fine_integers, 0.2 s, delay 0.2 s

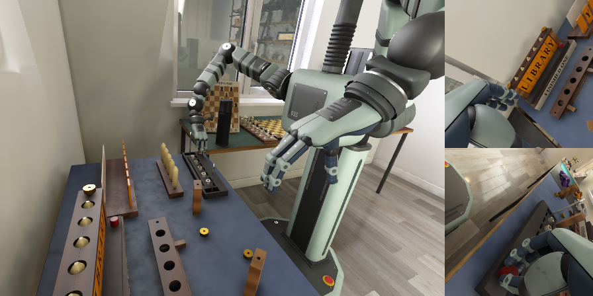R 379 -279 42, 5 -2 -100, 3 100 -1, 9, tips 14 26 104, 20 46 104, 5 49 104, -9 36 47. L 474 356 309, 1 0 -100, -97 26 -1, 81, tips 13 10 103, 18 -89 104, 3 -89 105, -11 -90 102. Base. Camera 699 545 463, -42 -81 -41, -90 42 10
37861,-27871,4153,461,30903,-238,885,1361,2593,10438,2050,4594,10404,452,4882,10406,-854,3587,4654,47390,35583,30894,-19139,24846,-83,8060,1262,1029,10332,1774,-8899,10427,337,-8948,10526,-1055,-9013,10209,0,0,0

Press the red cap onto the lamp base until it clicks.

37937,-27921,4674,468,30939,-235,0,1468,4352,9835,1840,3923,10168,441,4148,10148,-856,3590,4646,47424,35512,30961,-19144,24852,-88,8060,1262,1028,10332,1774,-8899,10427,337,-8948,10526,-1055,-9013,10209,-14,-11,-4
